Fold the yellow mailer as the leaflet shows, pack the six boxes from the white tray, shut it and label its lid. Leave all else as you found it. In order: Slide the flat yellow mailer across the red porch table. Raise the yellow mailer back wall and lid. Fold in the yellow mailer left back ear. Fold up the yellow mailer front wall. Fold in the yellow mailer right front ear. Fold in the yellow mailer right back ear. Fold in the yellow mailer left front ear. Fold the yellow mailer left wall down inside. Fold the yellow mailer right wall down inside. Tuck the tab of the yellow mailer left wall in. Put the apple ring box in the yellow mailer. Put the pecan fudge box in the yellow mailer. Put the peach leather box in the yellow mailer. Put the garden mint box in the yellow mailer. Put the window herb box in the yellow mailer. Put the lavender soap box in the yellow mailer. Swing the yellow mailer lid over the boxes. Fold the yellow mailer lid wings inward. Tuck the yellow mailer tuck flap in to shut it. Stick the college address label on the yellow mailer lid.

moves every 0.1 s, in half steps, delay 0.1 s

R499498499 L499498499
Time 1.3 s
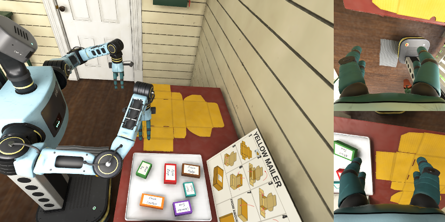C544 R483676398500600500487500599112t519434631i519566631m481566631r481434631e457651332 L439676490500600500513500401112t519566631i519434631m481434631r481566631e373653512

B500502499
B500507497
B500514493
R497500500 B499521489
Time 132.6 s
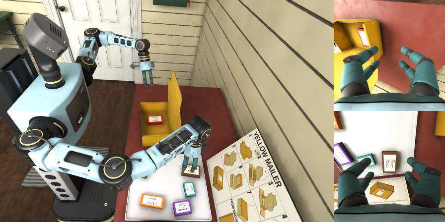C544 R537682357498600502514499599074t518455631i519545631m481545631r481455631e470635320 L484672481518591462493539592046t518531631i519469631m481469631r481531631e400626523

hold
R501502496
hold
hold
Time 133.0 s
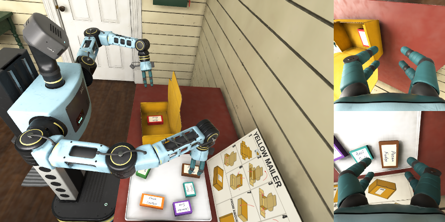C544 R542686356500600500517500599074t518455631i519545631m481545631r481455631e472636327 L484672481518591462493539592046t518531631i519469631m481469631r481531631e400626523

R491540497500496500500
R484576496500492500500t500502500i500499500m500499500r500502500
R486590498t500506500i500493500m500493500r500507500
R490576499i500495500m500495500r500505500
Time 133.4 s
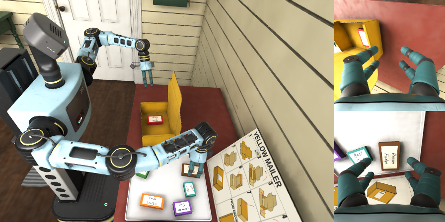C544 R542691356500600500515500599073t518455631i519545631m481545631r481455631e471639326 L484672481518591462493540592046t518531631i519469631m481469631r481531631e400626523

R496548499t500506500i500492500m500491500r500508500
R496522499i500496500m500496500r500504500
Rt500506500i500492500m500492500r500508500
Ri500496500m500496500r500504500
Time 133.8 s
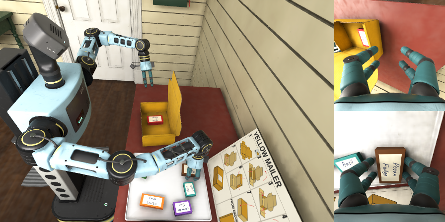C544 R541702356500600500514500599059t518462631i519537631m481537631r481463631e471644325 L484672481518591462493540592046t518531631i519469631m481469631r481531631e400626523

Rt500504500i500493499m500493499r500507499
Rt500510499i500484497m500483497r500516497
Rt500516497i500475494m500474494r500525494
R499494499t500516497i500475494m500475494r500525494e500492503
R499466499e501480501
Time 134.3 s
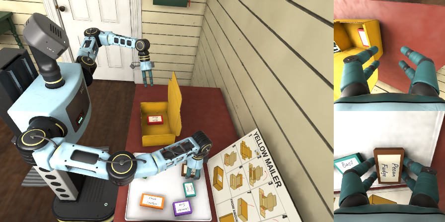C544 R541702356500600500514500599050t518467631i519533631m481533631r481467631e471644325 L484672481518591462493540592046t518531631i519469631m481469631r481531631e400626523

R496432499e504462496
R487392499500498500500e500454486
R470374499500496500500e498450470
R429390502500490500500e483466431
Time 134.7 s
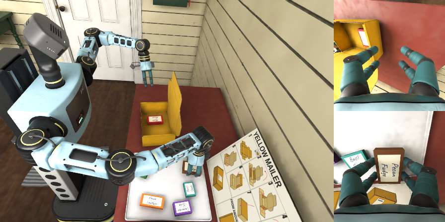C544 R540692356500600500513500599049t518467631i519532631m481532631r481467631e471639323 L484672481518591462493540592046t518531631i519469631m481469631r481531631e400626523

R386426505500484500500e469484402
R355460514500478500500e460498399
R347478531500476503500
R359490565500478506500
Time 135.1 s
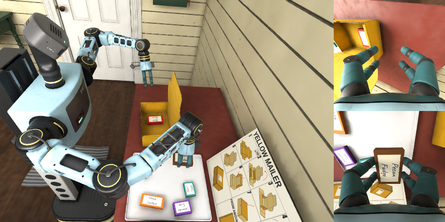C544 R525677358502600500506500600049t518467631i519532631m481532631r481467631e466634308 L484672481518591462493540592046t518531631i519469631m481469631r481531631e400626523

R380494598500480506500
R406498626502482504500
R426498642500484503500
R445498651501488501500e540492609
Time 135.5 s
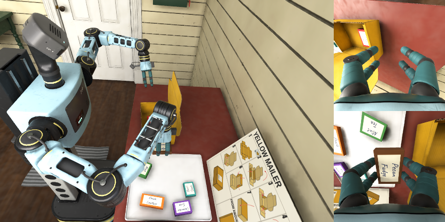C544 R503676373501600500493500600049t518467631i519532631m481532631r481467631e466635307 L484672481518591462493540592046t518531631i519469631m481469631r481531631e400626523

R459498657501492501500e532488626
R470498659e524490638
R479498651e512490641
R487498606
